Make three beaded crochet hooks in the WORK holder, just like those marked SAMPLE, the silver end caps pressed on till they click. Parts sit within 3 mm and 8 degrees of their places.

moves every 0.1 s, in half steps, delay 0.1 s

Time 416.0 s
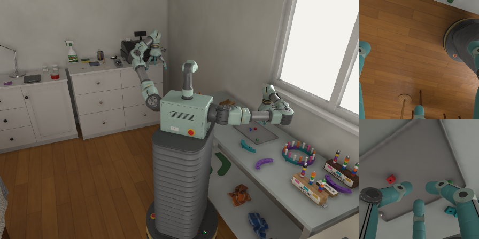C529 R649735665500600500446500416024t500480647i517510647m483510647e654685592 L452664749500600500594500467142t500582647i571459647m429459647e424629689

R432546597502484499500e480530608
R441554584502490499500
R459554558
R476546532
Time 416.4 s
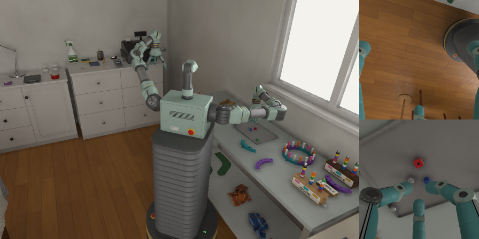C529 R637744682500600500454500411024t500480647i517510647m483510647e652688611 L452664749500600500594500467142t500582647i571459647m429459647e424629689

R489528512
R496512501
hold
hold
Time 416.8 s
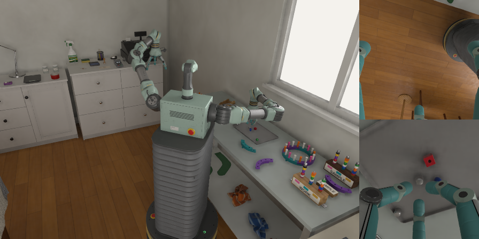C529 R635749685500600501454500411024t500480647i517510647m483510647e650692615 L452664749500600500594500467142t500582647i571459647m429459647e423629689

hold
R501508498
R503522497498500501500
R503534497
R501540498
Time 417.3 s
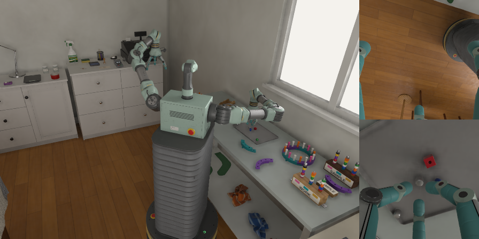C529 R635751685500600500453500411024t500480647i517510647m483510647e650693615 L452664749500600500594500467142t500582647i571459647m429459647e423629689

R499534498
R499526498
R499512498
hold
